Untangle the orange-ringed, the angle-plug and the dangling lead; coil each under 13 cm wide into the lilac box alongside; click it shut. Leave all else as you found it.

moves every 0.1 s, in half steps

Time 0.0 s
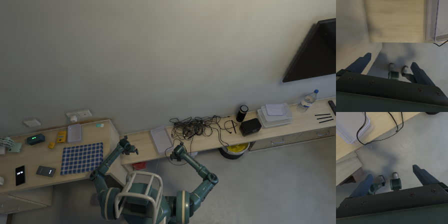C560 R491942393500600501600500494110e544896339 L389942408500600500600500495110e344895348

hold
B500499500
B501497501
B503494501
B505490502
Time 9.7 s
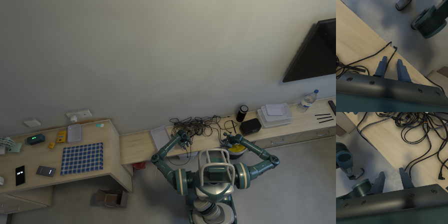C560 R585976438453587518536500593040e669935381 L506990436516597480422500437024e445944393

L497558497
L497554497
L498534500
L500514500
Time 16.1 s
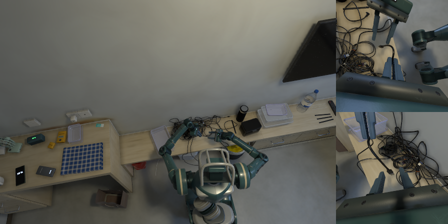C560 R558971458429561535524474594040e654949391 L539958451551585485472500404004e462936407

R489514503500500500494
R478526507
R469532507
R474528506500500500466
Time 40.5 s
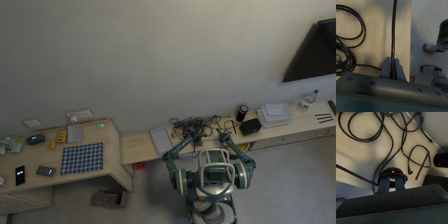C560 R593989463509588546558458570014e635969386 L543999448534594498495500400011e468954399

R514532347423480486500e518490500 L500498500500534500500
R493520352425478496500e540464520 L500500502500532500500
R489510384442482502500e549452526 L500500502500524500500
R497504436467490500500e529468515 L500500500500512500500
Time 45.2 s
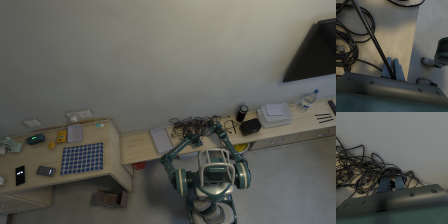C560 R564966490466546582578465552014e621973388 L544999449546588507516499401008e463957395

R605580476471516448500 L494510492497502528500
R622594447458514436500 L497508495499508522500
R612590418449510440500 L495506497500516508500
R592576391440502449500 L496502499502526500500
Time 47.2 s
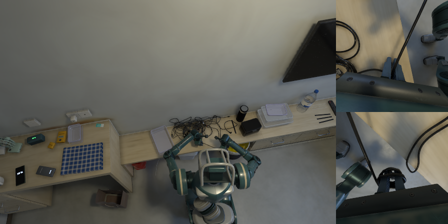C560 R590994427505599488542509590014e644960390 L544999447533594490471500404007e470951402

R426478363436476544500e524470510 L491500504500512500500
R409464375444480554500e520474511 L488502507500510500500
R394452392450486562500e507490504 L487502509500508500500
R379436413460490571500e487518493 L487500511500506500500
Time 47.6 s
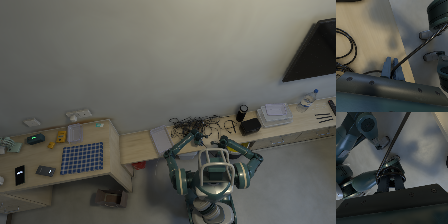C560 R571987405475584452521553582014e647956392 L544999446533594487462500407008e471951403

R369422436471496577500e467540484 L489500512500506500500
R366406466483504580500e457548481 L489500512492504482500
R371396496493512579500e450546484 L488500516480500454500
R384390530506520576500e450540486 L488502514476496447500
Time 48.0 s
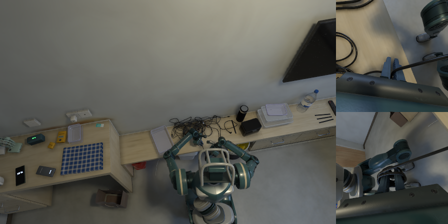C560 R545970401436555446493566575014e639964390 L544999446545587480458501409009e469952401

R399386554513526573500e451536488 L490504514481492460500
R431412547514524555500e463526491 L495504511487492476500
R468454521e483514494
R490480498503502511500e495506495
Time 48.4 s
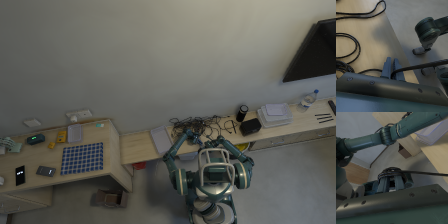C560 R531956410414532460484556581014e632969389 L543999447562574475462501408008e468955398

Re499502498
hold
R498488493503500505500
R485466529510512517500 L498510501498498500500
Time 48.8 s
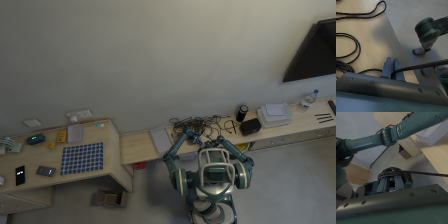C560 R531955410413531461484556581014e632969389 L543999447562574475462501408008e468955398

R469436579523532534500 L498510501498494500500
R469424618533548541500 L498508501498490501500
R484430634539558536500 L500508502498490501500
R503448641541562524500 L500508500498490500500
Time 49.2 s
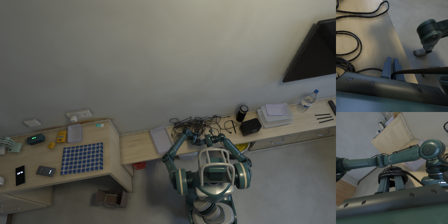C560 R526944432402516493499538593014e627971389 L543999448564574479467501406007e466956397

R519460644542566514500 L500512498498490500500
R521468610534552506500 L499514496498490501500
R498496483498492500500 L500502500500502500500
R490500446
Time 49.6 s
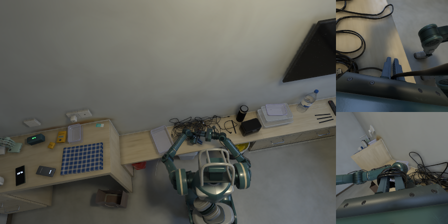C560 R528942448402511519521525594014e626971388 L543997449564574480471499404007e466956397

L503506497
hold
hold
hold
hold
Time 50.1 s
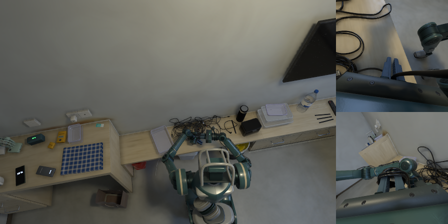C560 R527942444402512513516527595014e627971388 L543997448565574480470500405007e466956397

R516488560518530500500 L499512498502490500500
R535482620536560496500e489506495 L499522496501478502500
R554490645543570486500e482508500 L497524495500470502500
R568500644540570473500e474506506 L497528489500468502500
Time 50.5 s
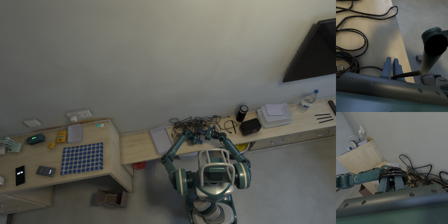C560 R532944461410514542544513589014e625972387 L544996450567573488483500401007e463957395

R589518643534568461500e473502510 L496534483501466502500
R607528637529564449500e474498514 L495538476505468503500
R627544623521558439500 L494544472508472516500
R490486489501494506500 L500500500502502499500
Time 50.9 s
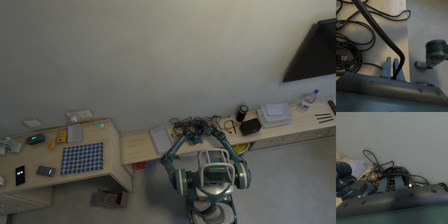C560 R550955483443531576576484563014e620974387 L545996450565576494501492400010e463958394

R430476434
hold
hold
hold
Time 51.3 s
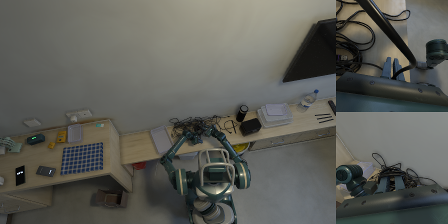C560 R541952474429524566568496574014e620975386 L544995452566575496502493400007e462958394

L501498502502500499529
hold
hold
hold
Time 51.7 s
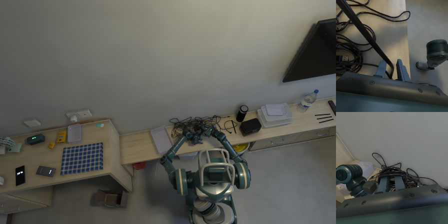C560 R541952474429525566568496574014e620975386 L544995452566575497502494400030e462958394

hold
hold
hold
hold
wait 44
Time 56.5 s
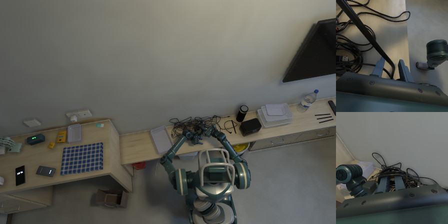C560 R541952474429525566568496574014e620975386 L544995452566575497502494400036e462958394

R544504550509518481500 L496520483506494499500
R587516593516536461500 L491536469512488503500
R612548589509542447500 L492536473506482524500
R617582553494538439500 L498516491499480545500
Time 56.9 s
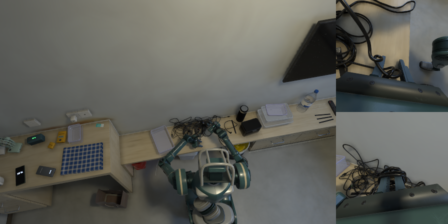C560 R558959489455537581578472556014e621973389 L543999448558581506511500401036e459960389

R622600513479534435500 L500504500496486552500
R622602480468526435500 L498502500495494546500
R614596445459518439500 L498502500495506528500
R604588420450510443500 L500500500498516510500
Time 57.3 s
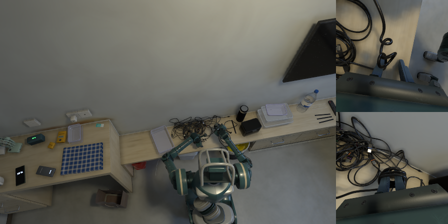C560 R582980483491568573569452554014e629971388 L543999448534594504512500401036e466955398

R587582394442502449500 L498500500500524502500
R569570375434496457500 L500500500500530500500
R549552357429490469500 L500500500500534498500
R525534352427484478500 L500500500500534498500
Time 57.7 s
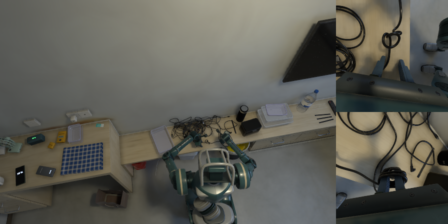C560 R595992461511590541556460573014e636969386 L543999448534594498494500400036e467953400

R503522351426480492500e519484507 L500500500500534500500
R485512357427478503500e545454525 L500500500500532500500
R466500358428476516500e552444531 L500498500500524500500
R450492356428476526500e539454524 L500500500500516500500
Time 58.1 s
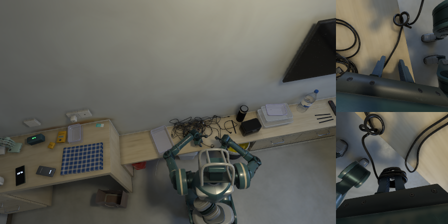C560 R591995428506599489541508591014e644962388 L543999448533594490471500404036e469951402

R429482361433478539500e525466516 L500500500500512500500
R417474377442482546500e518474512 L500500500500510500500
R439478419461488536500e510484509
R472488464e503492505
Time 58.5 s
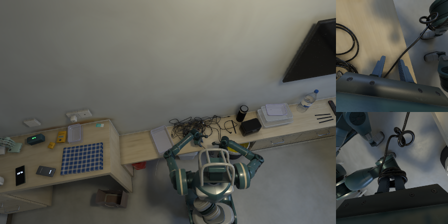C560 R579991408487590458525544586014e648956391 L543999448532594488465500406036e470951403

hold
R497498497498500501500
R493496496495500505500 L500500502500500500478
R454478468482496524500e498494510 L500500500500504500500
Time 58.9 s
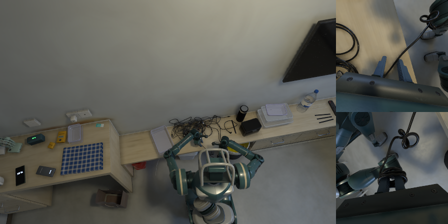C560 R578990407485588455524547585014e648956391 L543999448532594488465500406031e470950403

R408456439466492547500e490496514 L500500500500508500500
R379434438466496564500e478514505 L500500500500508498500
R370418458474504574500 L500500500499506494500
R369404489485514579500 L500498500488504472500
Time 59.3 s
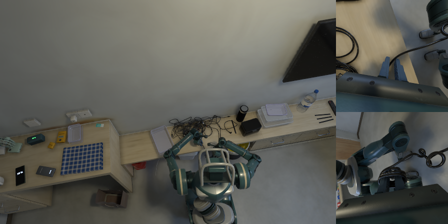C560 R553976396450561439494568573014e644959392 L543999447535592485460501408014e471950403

R374396519493522579500 L500496502479502452497
R390394554505530573500 L500498502479498450509
R405394580512536569500 L500498500486494464500
R428402604520546562500 L500498500492492482500
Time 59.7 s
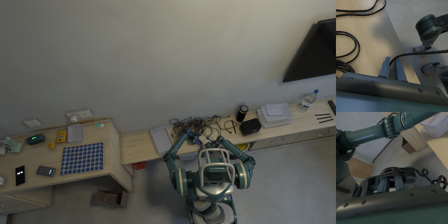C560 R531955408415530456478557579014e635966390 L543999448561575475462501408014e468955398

R448410621528552556500 L500500500497490495500
R471424637534560545500 L502502500500490500500
R488440643535564533500 L500502500500490500500
R508460646536568521500 L500500500500490500500
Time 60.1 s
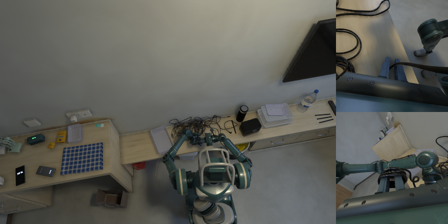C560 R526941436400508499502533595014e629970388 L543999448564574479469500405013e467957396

R522476649539570509500 L500500500500488500500
R537496645536572494500 L502500499500482500500
R548510643535572484500 L500502500500472500500
R563526639529572472500e476510498 L500500498500468500500
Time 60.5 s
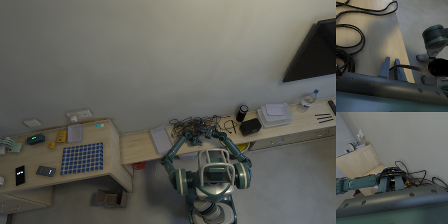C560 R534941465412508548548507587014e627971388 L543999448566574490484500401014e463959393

R572540628523568462500e458516496 L500502498500466500500
R586560613514562452500e458516496 L502502499500466500500
R596578595505556446500 L500502500500468502500
R608592571494550439500 L500504498498474524500
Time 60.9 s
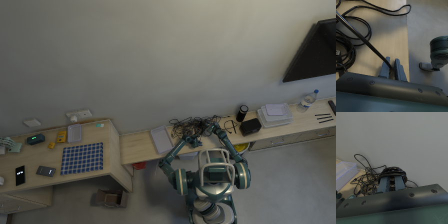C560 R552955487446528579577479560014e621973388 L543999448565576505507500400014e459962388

R612596548488544438500 L500504500495478546500
R581564524490528456500 L500502500496484540500
R535528508495512480500
hold
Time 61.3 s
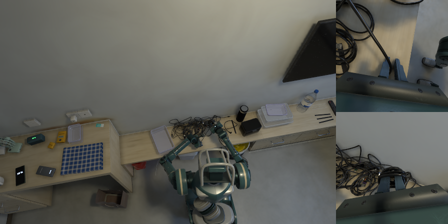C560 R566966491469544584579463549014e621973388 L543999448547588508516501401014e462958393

L500500500
R500498500502500499500 L500500500500500500497
R512502501511504480500 L500500500499500506500
R526508502519510457500 L500500500498500510500
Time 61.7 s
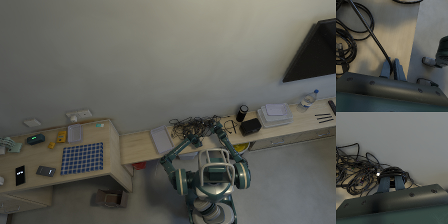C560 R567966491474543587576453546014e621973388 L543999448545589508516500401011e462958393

R533510502525512446500 L500500500497498514500
R535510500524510442500 L500500500499498514500
R541522493510500424500 L500502500499500512500
R548536487492488405500 L498502500497502512500e509486514
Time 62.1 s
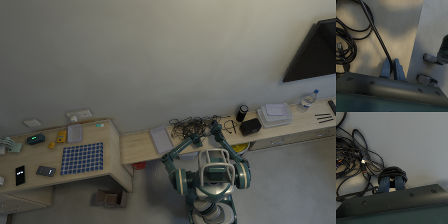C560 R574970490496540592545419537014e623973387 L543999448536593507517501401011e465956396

R552542480478478396500 L500500500498504508500
R552544473469470398500 L500500498499506504500
R549542467462464402500 L500502498500506500500
R549542460457458405500 L500500500500508500500
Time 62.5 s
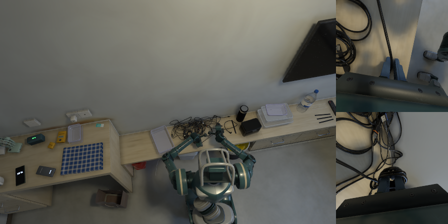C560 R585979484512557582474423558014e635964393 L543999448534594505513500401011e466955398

R542538455454452411500 L500500500500510500500
R537536449450448416500 L498498500500512500500
R534534446447442423500 L498500500500512500500
R530532443443436429500 L500500500500514500500
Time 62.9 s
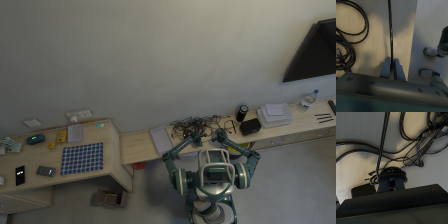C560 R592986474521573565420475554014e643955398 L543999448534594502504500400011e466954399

R527528441441432436500 L500500500500514498500
R521524439441432445500 L500500500500514498500
R514516458459452465500
R505506481
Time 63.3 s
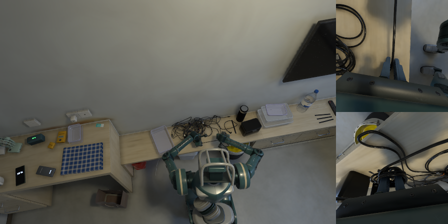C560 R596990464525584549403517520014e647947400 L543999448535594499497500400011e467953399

R501500496495496497500
hold
R500500500
R500502492496498501500 L500498500500502500500
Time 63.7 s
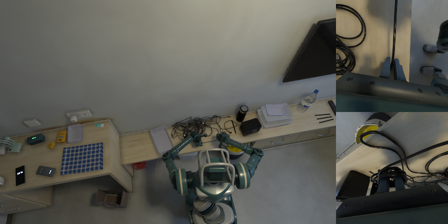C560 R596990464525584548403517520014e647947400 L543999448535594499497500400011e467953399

R503514445468492503500 L500498500500514500500
R506524388437484505500 L500500500502526500500
R497522357421478510500 L500500500502532500500
R483514350421476514500 L498500500500532500500
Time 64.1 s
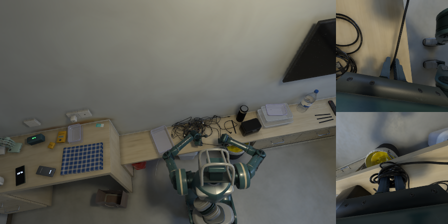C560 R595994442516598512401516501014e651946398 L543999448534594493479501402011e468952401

R466504352424476519500e507484504 L500500500500526500500
R450496358424476525500e504474515 L500500500500516500500
R432482366428478534500e496484517 L500500500500510502500
R416472373430480543500e484514506 L500500500500510502500
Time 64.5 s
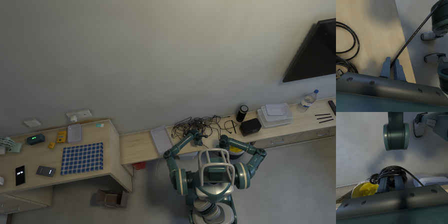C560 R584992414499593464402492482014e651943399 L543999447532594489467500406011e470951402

R400458387433482554500e473534500 L500500502500510500500
R384446402439486565500 L497500503500510500500
R373430428449494574500 L497500503500508498500
R368416452460502581500 L497500503499506494500
